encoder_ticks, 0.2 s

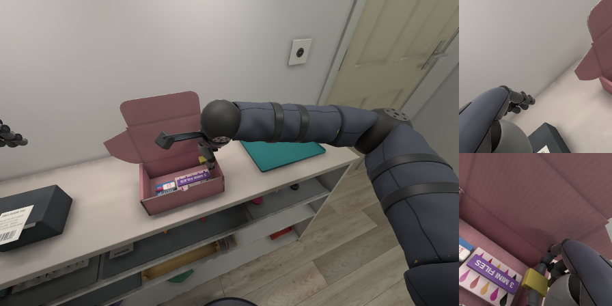R joints 92 20 -83 112 59 -87 74, 489 31 909, 0 -1 -100, 95 30 0, 11, tips 17 29 106, 18 65 108, 6 45 63, -10 42 56, -22 42 51. L joints 123 88 -75 129 92 -103 49, 365 369 1063, 0 0 -100, -98 -17 0, 96, tips 15 12 123, 21 -106 124, 4 -106 125, -13 -107 122, -28 -104 102. Torso joints 552. Base. Head -5 43. Camera 133 -6 1270, 73 -6 -68, -8 -100 0
3097,2278,1106,3324,2722,1058,2885,11,17,29,106,18,65,108,6,45,63,-10,42,56,-22,42,51,3445,3047,1193,3515,3100,880,2604,96,15,12,123,21,-106,124,4,-106,125,-13,-107,122,-28,-104,102,552,0,0,2048,1997,2535

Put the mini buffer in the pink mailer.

3105,2197,1100,3280,2716,1043,2920,0,18,34,105,19,59,105,6,45,62,-11,42,56,-21,41,51,3445,3041,1199,3510,3102,876,2605,96,15,12,123,21,-106,124,4,-106,125,-13,-107,122,-28,-104,102,550,0,0,2048,1997,2535
